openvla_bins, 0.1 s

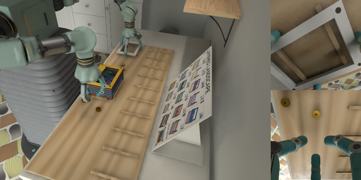R -175 18 788, -3 75 66, 69 50 -53, 36, tips 0 -26 146, 22 13 146, -22 13 146. L -39 -277 1301, -3 75 66, -28 63 -72, 139, tips 0 79 147, 68 -35 147, -68 -36 147. Base. Camera 1499, 3 -75 -66

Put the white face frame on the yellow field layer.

128 128 128 128 128 128 64 128 128 128 128 128 128 128 128 128 128 125 123 128 128 128 222 128 128 128 128 128 128 128 128 128 128 128 128
